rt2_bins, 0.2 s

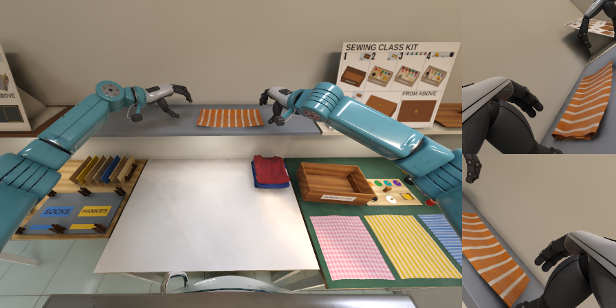R 605 -131 1265, 45 16 -88, 83 30 48, 62, tips 15 8 124, 21 85 126, 4 85 125. L 652 189 1257, 38 -45 -81, -52 62 -59, 63, tips 15 -8 124, 21 -86 125, 4 -86 125. Base. Head 0 46. Camera 102 0 1559, 70 0 -72, 0 -100 0

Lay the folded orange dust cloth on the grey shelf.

0 109 126 126 128 126 134 89 128 128 128 128 128 128 128 128 128 120 133 125 125 124 107 88 128 128 128 128 128 128 128 128 128 128 128 128 128 128
